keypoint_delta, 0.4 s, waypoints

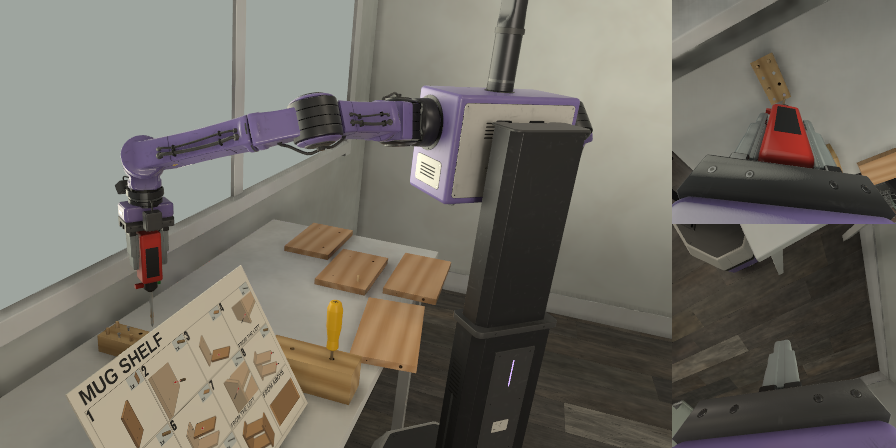R 451 555 1857, 0 100 0, -83 0 56, 0. L -346 477 1031, 0 100 1, 80 -1 59, 46. Base. Camera 1458, 3 34 94, 100 -7 0

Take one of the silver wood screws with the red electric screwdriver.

R501500500503501498496501503 L501503501491500494507499505 B500500500
